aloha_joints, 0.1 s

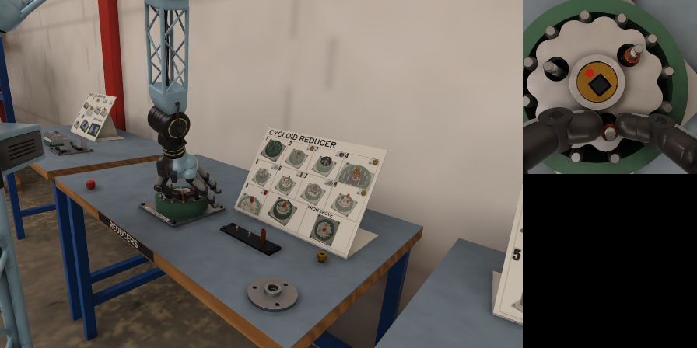R joints 85 44 27 135 -19 -10 43, 386 -394 57, 42 -5 -91, -3 -100 5, 9, tips 0 -18 156, 30 104 172, 0 15 160, -30 98 175. Torso joints 571. Camera -582 -553 432, 95 -8 -29, -7 -100 5
[1.491, 0.771, 0.469, 2.364, -0.333, -0.171, 0.742, 0.06, 0.000, -0.018, 0.156, 0.030, 0.104, 0.172, 0.000, 0.015, 0.160, -0.030, 0.098, 0.175, 0.571]

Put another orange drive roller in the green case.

[1.488, 0.774, 0.465, 2.363, -0.333, -0.175, 0.741, 0.08, 0.000, -0.021, 0.157, 0.030, 0.106, 0.172, 0.000, 0.016, 0.160, -0.030, 0.099, 0.175, 0.570]
